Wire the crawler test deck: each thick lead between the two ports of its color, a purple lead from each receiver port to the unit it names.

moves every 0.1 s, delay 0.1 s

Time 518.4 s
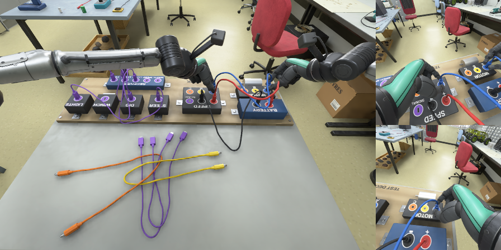C551 R560587366457589514524496597004t515534623i517562625m507545562r489543556l478541551e617545259 L514587363552585500501499400008t515469624i516437626m507455563r490457557l478458551e416534296 E500540

R496491503491501477500t500497501i499501500m499500507r500498507e485493529 L505492500503509521500m500501504r500502505l501502505e525478505
R496492502491501477500m499500506r500500504 L505493500502509521500m499500502r500500503l500500503
R496492502492501477500t500499500m500500505r500501503l500500502 L505493500502509521500m499500502r500499503l500500502
R497494501494500484500r500500502l500500502 L506493500502509521500r500500502
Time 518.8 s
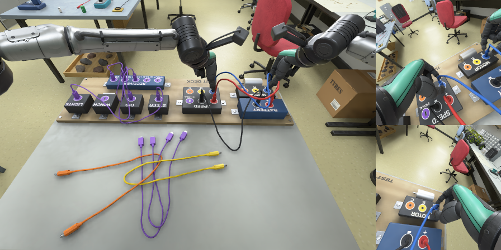C551 R560584367486599504524499597007t515531624i516563625m506544570r490541562l479539556e611542270 L516585363527596498488501401009t515470624i516436626m507457570r490460563l479461557e426526298 E500540

R499497500497500492500m500500502r500500502 L505494500503509520500i500501500m500500502
Rm500500502l501500502 L504495499502507514500m500500502r500501501l500501501
Rt501499500r500499501 L502497499501503507500m500500502
Lm500500502r500500501
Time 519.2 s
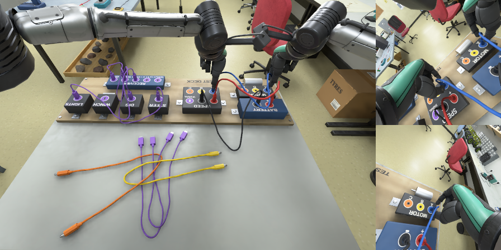C551 R560583367501600499524501597008t514531624i516563625m507543573r490542564l478539558e607541275 L517583364501600499476500403009t515470624i516436626m506457572r490460565l478461559e435521299 E500540

Rr500499501l500500501
hold
R500500500t500504500i500496500 Lt500496500i500506500
Ri500495500r500500501
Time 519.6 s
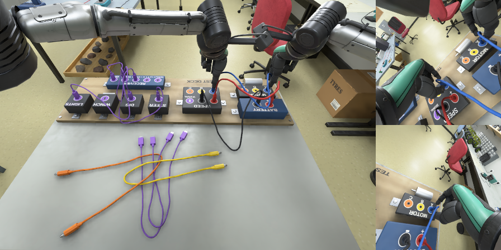C551 R560583367501600499524500597008t515530624i516563625m507543574r490541565l479539559e607541275 L517582364500600500476499403008t515470624i516436626m506457574r490460566l478461560e436521299 E500540

R500499501i500495500 L499499500t500496500i501507500
Rt500504500i501495500 Lt500496500i501507500
R500499500i501495500 Lt500496500i501506500
Rt500503500i501495500 Lt499496500i500506499
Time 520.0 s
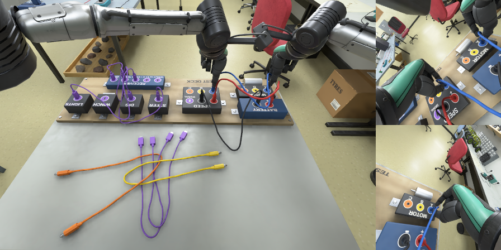C551 R560583367501600499524500597001t515534624i516558626m507543574r490540566l478539560e607541275 L516582364500600500476499403000t515465624i516444626m506457574r490460566l478461560e436521299 E500540

R500501499t499504500i500495500 L500502499t499496500i500503499
R500505500i500495499 L500505499t500494498i501510497r500500499
R500507500t500506498i501492497m500500499r500500499l501500499 L500507500t501486495i503517494m500500497r500500497l501499498
Rt502515495i503484494m500500497r500500497l501500497 L500507500t502478492i504523490l501499497
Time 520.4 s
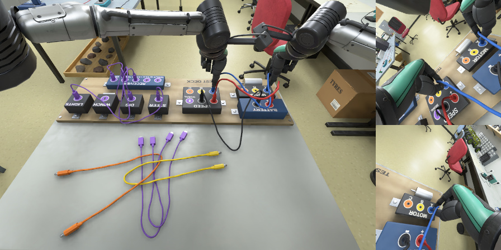C551 R560583367501600500524500597000t515536625i516554626m507543574r490540566l478539560e607541275 L516582364500600500476500403000t515464625i516448626m506457574r490460566l478461560e436521299 E500540

Rt502522492i504478491 Lm500500497r500500497
Rt502521492m500500497r500500497l501500497 Lt503478492m500500497r500500497l501500497
Rm500500497r500500497l501500497 Lt504480492i503517491m500500497r500500497
Rt503522492m500500497 Lm500500497r500500497l500500498
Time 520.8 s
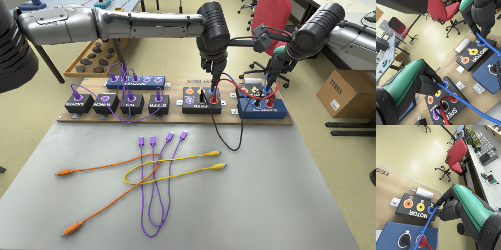C551 R560583367501600500524500597000t515537624i517552626m507544571r490540563l479539557e607542276 L517583364500600500476500403000t512461624i518455623m506457570r490460562l479460556e436522300 E500540

Rm500500497r500500497l500500498 Lm500500497r500500497l500500498
Rm500500497r500501497l500500498 L499504501
L499501501t506486495i502508496m500500501r500500501l501500500
Ri504478490m500500497r500501497l500501498 L500497501t506499499i499493501m500500505l501501502
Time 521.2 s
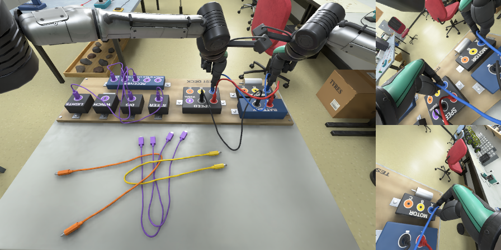C551 R560583367501600500524500597000t515537625i517552626m507544567r490540560l479539554e607542276 L517584364500600500476500403000t510460624i518456623m506457566r490460559l479460554e436522300 E500540

L500496501t504508501i496482502m500500506r500500506l500501505
Lt502510501m500500506
Rm500501498r500501499l500501499 L498498500e498495499
L496499500r500500502l500500501
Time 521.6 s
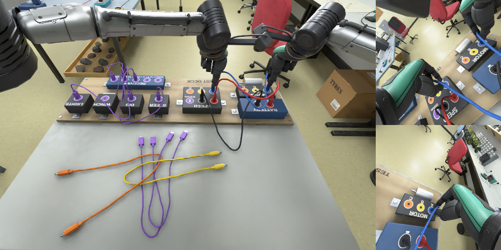C551 R560583367501600500524500597000t515537625i516552626m507544565r490541557l479540552e607541275 L516582363500600500476500403002t514466624i516441625m506457573r490460564l479461558e436521299 E500540

Ll500500501
L498500501
hold
hold
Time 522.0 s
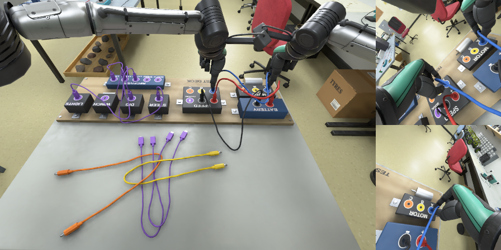C551 R560583367501600500524500597000t515537625i516552626m507545563r490542556l478541551e607541275 L515582363500600500476500403007t515469624i516438626m506457575r490460566l479461559e435520299 E500540

hold
hold
hold
L501501502
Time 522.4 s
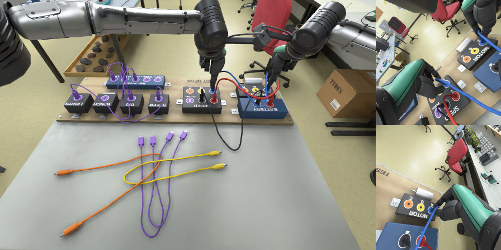C551 R560583367501600500524500597000t515537625i516552626m507545563r490542556l478541551e607541275 L515582363500600500476500403007t515469624i516438626m506457575r490460566l479461559e435520299 E500540

hold
hold
hold
Lt500497500i500503500
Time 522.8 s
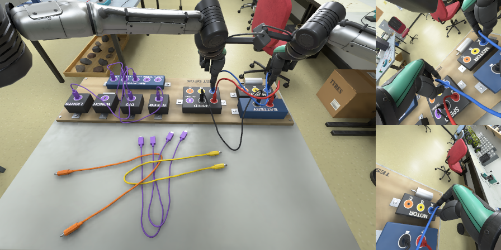C551 R560583367501600500524500597000t515537625i516552626m507545563r490542556l478541551e607541275 L515582364500600500476500403007t515469624i516438626m506457575r490460566l479461559e435520299 E500540

L500500501t500495500i500505500
Li500505500
Lt500495500i500506500
Lt500496500i501506500
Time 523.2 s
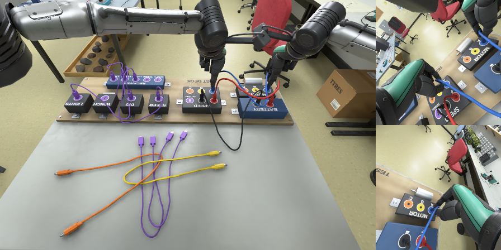C551 R560583367501600500524500597000t515537625i516552626m507545563r490542556l478541551e607541275 L515582364500600500476500403001t515465624i516442626m506457575r490460566l479461559e435520299 E500540

Lt500496500i501506500
Lt500499500i500502499
L500502501t501491497i502510496m500500499r500499499l500499499
L500505501t502484494i503518493m500500497r500500497l501499498
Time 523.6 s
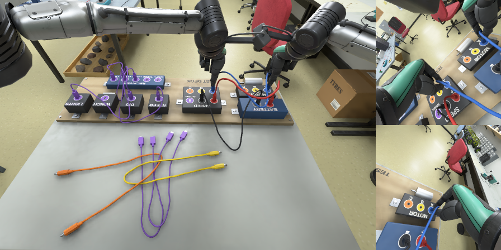C551 R560583367501600500524500597000t515537625i516552626m507545563r490542556l478541551e607541275 L515582364500600500476500403000t515463625i516445626m506457574r490460566l479461559e435520299 E500540

L501508500t502479492i504523491l501499497
L501508500m500500497r500500497
Lm500500497r500500497l500500498
Lt502478491m500500497r500500497l500500498
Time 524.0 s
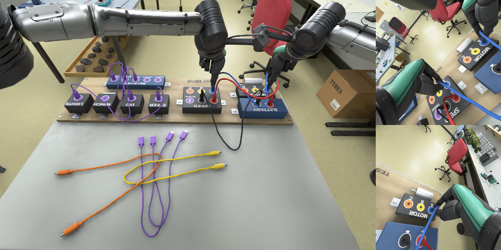C551 R560583367501600500524500597000t515537625i516552626m507545563r490542556l478541551e607542276 L515583364500600500476500403000t515463625i517448626m506457571r490460563l479460557e436521299 E500540

Lt502477491m500500497r500500497l500500498
Lm500500497r500500497l500499498
R501506500
R501507501 L501510500m500500497r500499498l500499498
R502508501 L501512500
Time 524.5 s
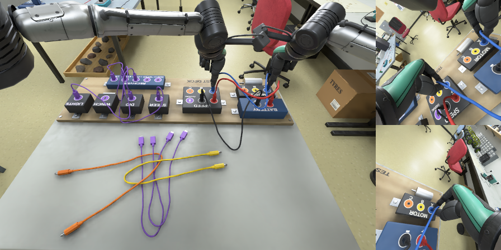C551 R560583367501600500524500597000t515537625i516552626m507545563r490542556l478541551e607542276 L515582364500600500476500403000t515463625i517448626m506457567r491460559l479459553e436521299 E500540

R502509501 L501514500
R503510501 L501513501m500499498r499499499l500499498
R502512501 L500514500
R502514501 L500515500
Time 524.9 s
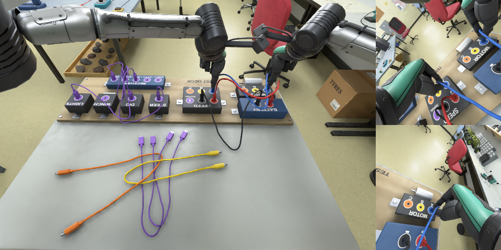C551 R560583368501600501524499597000t515537625i516552626m507545563r490542556l478541551e608542276 L516584365500600501476501403000t515463625i517448626m506456564r490459557l478459552e436522300 E500540

R501515501 Lm500499499r500499499
R501517500 L500513501
R501515501 L500508500
R501516500 L500503500
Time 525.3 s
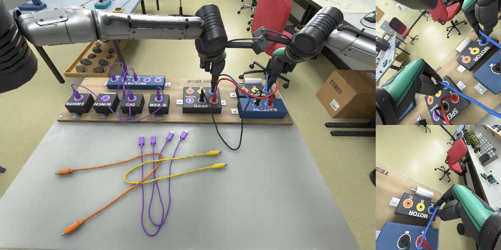C551 R561584368501600501524499597000t514537625i516552626m507545563r490542556l478541551e608542276 L516584365501600501476501403000t515463625i517448626m506455563r490458556l478458551e436522300 E500540

R501516500 L500503501
R501514500
R501509500
R502504500
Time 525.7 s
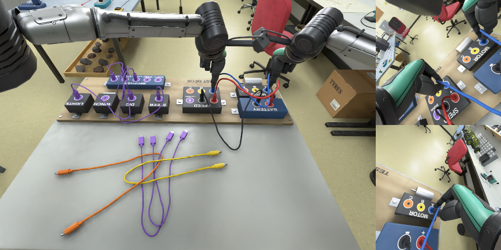C551 R560585368501600501524499597000t513537624i517552626m507545563r490542556l478541551e608542276 L516583365500600500476500403000t515463625i517448626m506455563r490458556l478458550e436522300 E500540

R502503500
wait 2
R500503500t504521492i504480491r499501499l500501500 L500503500t502478492r500499500
R500501500t503513495i502488495m500500503r500500501l500500501 L500502500t502486495i502512495m500501503r500500502l501501502
R500500500t502500498i500505499m500500506r500498506l501498505 L500501500t500500498i499495499m500501506r500501504l501502505
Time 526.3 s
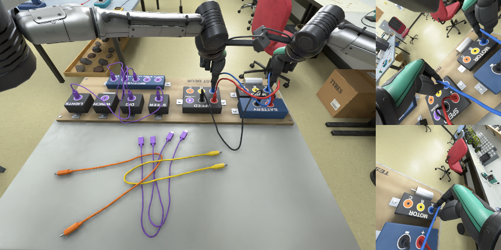C551 R560584367501600500524500597000t513537625i517552626m507545563r490542556l478541551e607542275 L516583364500600500476500403000t515463625i517448626m506455563r490458556l478458550e436522299 E500540

R500499501t502491500i499514500m499499510r500498509l501497506 L500500500t500509500i498487500m500501510r500502508l501503506
R499498501t501490500i498515499l501498506 L500498500t500510500i498486499m500500506r500501505l500502506
R499496500t501490501m500499504r500500504 L500496500t500509500m500500502
R502492498t500496500i499504500m500500502r500500502 L498494500t500504500m500500502r500500502l500500503
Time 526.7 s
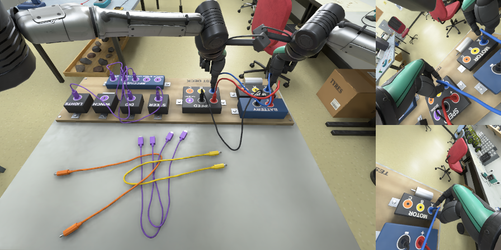C551 R560584367501600499524500597008t515530624i516563625m506544572r490540564l479539557e607542275 L516583364500600500476500403008t515470624i516438625m506456572r490459563l479461557e435521299 E500540

R506486498l500500501 L496491500t500501500i500499500
R510477497t500501500e505489495 L494487501r500500502
R513470496500499500500 L493483501t500499500m500500501
R517462494501496498500i500499500 L490478502e494487497
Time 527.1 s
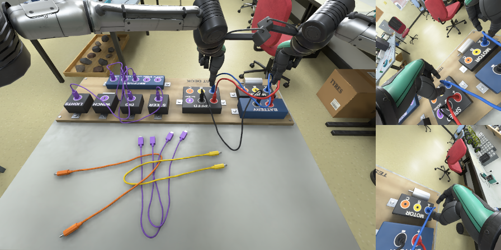C551 R562579367501600499524500597014t515526624i515567625m506543574r490540566l479539559e608540274 L514580364500600500476499403014t515473624i515433625m506456573r490459565l479461560e434520299 E500540

R520459493503491495500 L488475502m500500501r500501501
R519463491506484491500 L486470504500500501500
R517473489507477488500 L484467504500500503500
R514482488508473486500 L480465505502499508500
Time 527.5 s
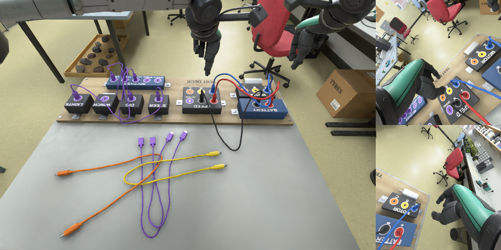C551 R570564365507600504512495599013t515527624i515567625m506543574r490540566l479539559e612535269 L510570366500600500476500403013t515473624i515433625m506456574r490460566l479461560e431516297 E500540

R514486487509472485500 L476467506503499513500
R514490486509472485500 L472471507504498518500
R515491485509473486500 L469476508504498521500e508480493
R516493485509473486500 L467480508505498523500e509482494
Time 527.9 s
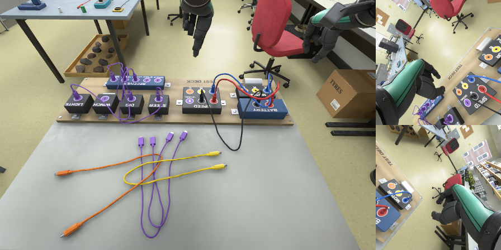C551 R576557360522595522473484595013t515527624i515567625m506543574r490540566l479539559e619534257 L500557368484599503477499403013t515473624i515433625m506456574r490460566l479461560e431509295 E500540

R516494485509472486500 L466482509505498523500e509485495
R516494484509472485500 L466483509505497523500e509487495
R517493484509472485500 L466483509505497522500e506489495
R517493484509472485500 L468484508504498520500e504490495
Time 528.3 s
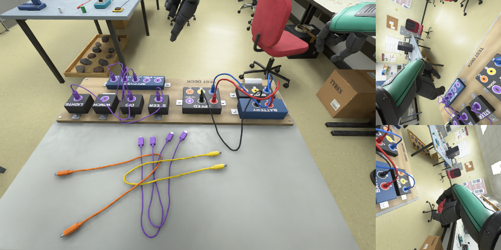C551 R583554355527586543437482575013t515527624i515567625m506543574r490540566l479539559e623533243 L485549372454589508481499402013t515473624i515433625m506456574r490460566l479461560e434503293 E500540

R518494485509472486500 L470486508504499517500
R518494485509472486500 L474488507503499513500
R520493484509473486500 L477490506502499509500
R521492483507477487500 L481491505501499506500
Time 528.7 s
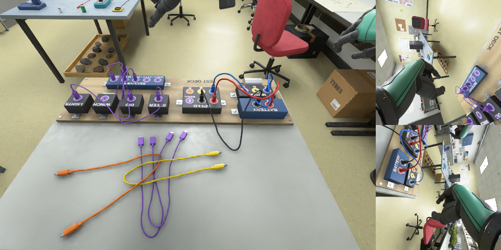C551 R590551350522574564411489544013t515527624i515567625m506543574r490540566l479539559e625532231 L472543375434575511483500402013t515473624i515433625m506456574r490460566l479461560e434499291 E500540

R521492483506481489500 L484493503
R517493486503488493500 L489495502
R513495490502494497500 L492496502
R506497495
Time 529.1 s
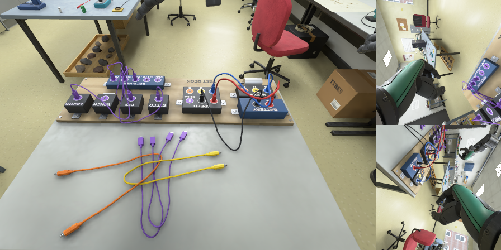C551 R597547344514565575402499518013t515527624i515567625m506543574r490540566l479539559e625531224 L466540377430571511484499401013t515473624i515433625m506456574r490460566l479461560e432498290 E500540

hold
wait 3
L500500499
hold
hold
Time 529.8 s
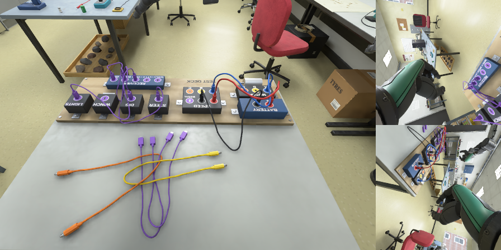C551 R599547343513564575401500517013t515527624i515567625m506543574r490540566l479539559e625531223 L465539377430571511483499401013t515473624i515433625m506456574r490460566l479461560e431498290 E500540

hold
B499499501
B497497504
L500499499 B493493508
B489489513
B485485517
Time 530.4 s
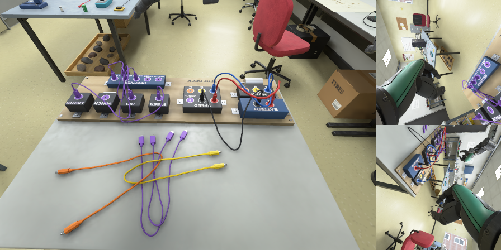C551 R599547343513565575401500517013t515527624i515567625m506543574r490540566l479539559e625531223 L465540377431571511484499401013t515473624i515433625m506456574r490460566l479461560e431498290 E500540

B482481521
B478478525
B475475529
B472472533
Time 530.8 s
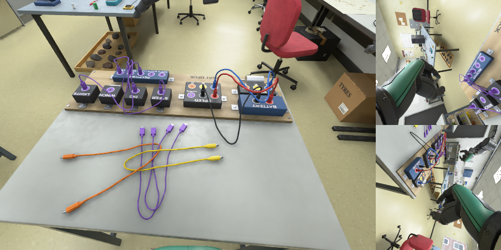C551 R599547343513564575401500517013t515527624i515567625m506543574r490540566l479539559e625531223 L465539377431571511484499401013t515473624i515433625m506456574r490460566l479461560e431498290 E500540

B470468536
B467465539
B465463541
B463462543
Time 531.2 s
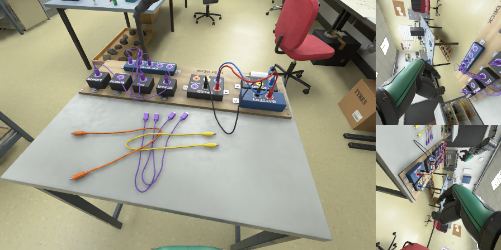C551 R599547343513564575401500517013t515527624i515567625m506543574r490540566l479539559e625531223 L465539377431571511484499401013t515473624i515433625m506456574r490460566l479461560e431498290 E500540

B462460545
B461459547
B461458548
B460458548
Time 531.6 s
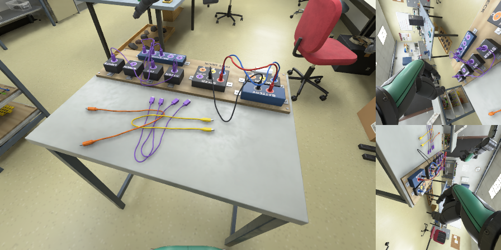C551 R599547343513564575401500517013t515527624i515567625m506543574r490540566l479539559e625531223 L465539377431571511484500401013t515473624i515433625m506456574r490460566l479461560e431498290 E500540

B460457548
B460457548
B461458547
B461460546
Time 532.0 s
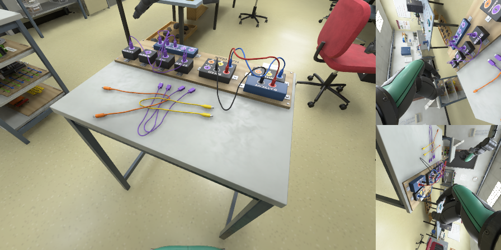C551 R599547343513564575401500517013t515527624i515567625m506543574r490540566l479539559e625531223 L465539377431571511484500401013t515473624i515433625m506456574r490460566l479461560e431498290 E500540

B463462544
B465463542
B467465539
B469468536
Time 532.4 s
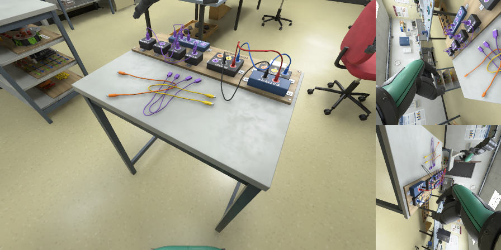C551 R599547343513564575401500517013t515527624i515567625m506543574r490540566l479539559e625531224 L465539377431571511483500401013t515473624i515433625m506456574r490460566l479461560e431498291 E500540

L500500501500500501500 B472471533
B475474530
B477477527
B480481522
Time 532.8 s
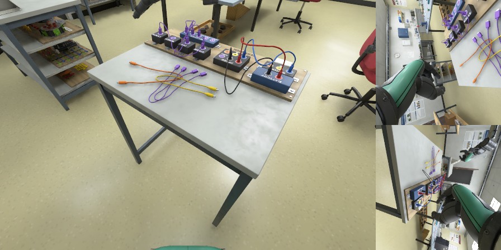C551 R599547343513564575401500517013t515527624i515567625m506543574r490540566l479539559e625531224 L465539377430570511483500401013t515473624i515433625m506456574r490460566l479461560e431498291 E500540

B484484518
B489488513
B492492509
B496496505
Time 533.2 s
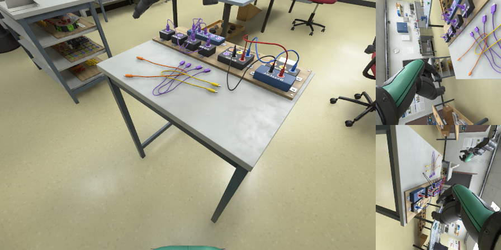C551 R599547343513564576401500517013t515527624i515567625m506543574r490540566l479539559e624531224 L465539377430570511483500401013t515473624i515433625m506456574r490460566l479461560e431498291 E500540

hold
hold
hold
hold
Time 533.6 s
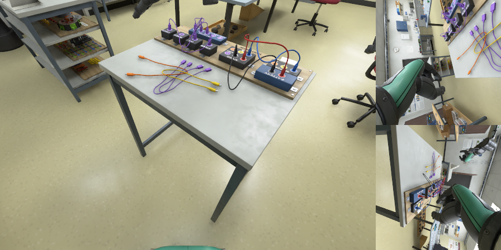C551 R599547343513564575401500517013t515527624i515567625m506543574r490540566l479539559e625531223 L465539377430570511483499401013t515473624i515433625m506456574r490460566l479461560e431498290 E500540

hold
L497505502
L493512506
L489522511500499501500
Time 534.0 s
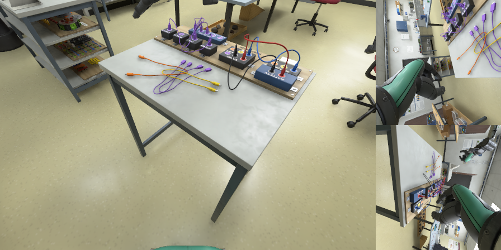C551 R599547343513564575401500517013t515527624i515567625m506543574r490540566l479539559e625531223 L464540377430570511483500401013t515473624i515433625m506456574r490460566l479461560e431499290 E500540

L486527514501498502500
L483535518502497503500
L479541521502497504500
Re500500500 L477548524503496506500e505535514
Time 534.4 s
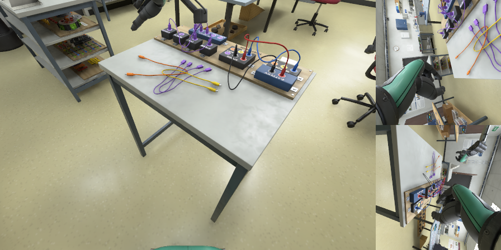C551 R599547343513564575401500517013t515527624i515567625m506543574r490540566l479539559e625531223 L459550382428569510486500401013t515473624i515433625m506456574r490460566l479461560e431504293 E500540

L475552526503495507500e507545515
L474554527503494507500
L474553526504494506500
L479549522504496505500
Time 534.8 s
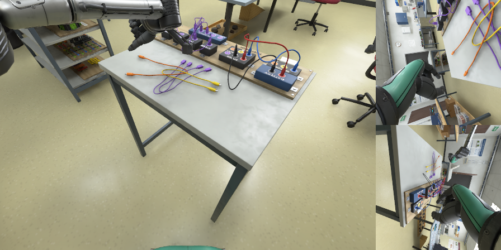C551 R599547343513564575401500517013t515527624i515567625m506543574r490540566l479539559e625531223 L449570392422562507493502400013t515473624i515433625m506456574r490460566l479461560e434520299 E500540

L484545517503497504500
L489539511
L494533506
L497523503
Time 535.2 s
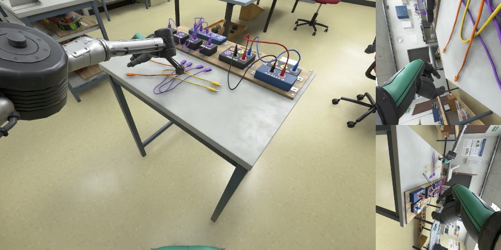C551 R599547343513564575401500517013t515527624i515567625m506543574r490540566l479539559e625531223 L441588399418557504498505400013t515473624i515433625m506456574r490460566l479461560e442535300 E500540

L499516501
L500508500
L501503500
L500500500500500501500
